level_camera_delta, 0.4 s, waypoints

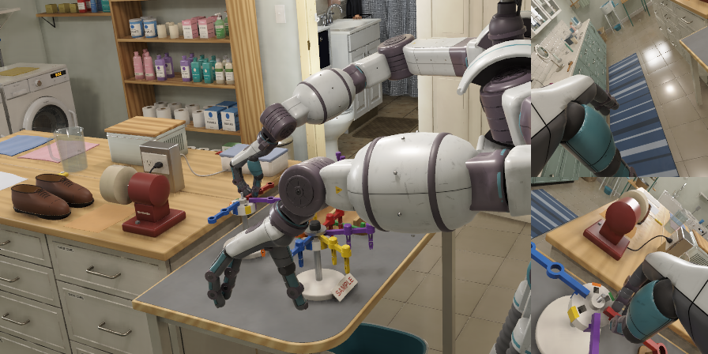R -121 777 1976, 3 100 3, -87 1 49, 6, tips 21 43 153, 29 70 154, 5 68 155. L -67 617 1065, 0 100 0, 94 0 -33, 119, tips 21 14 152, 30 -130 154, 6 -130 154. Base. Camera 952, -3 35 94, 100 9 0

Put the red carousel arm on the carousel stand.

R500502500500500500511t500493500i500508500m500508499 L499500500 B500500500
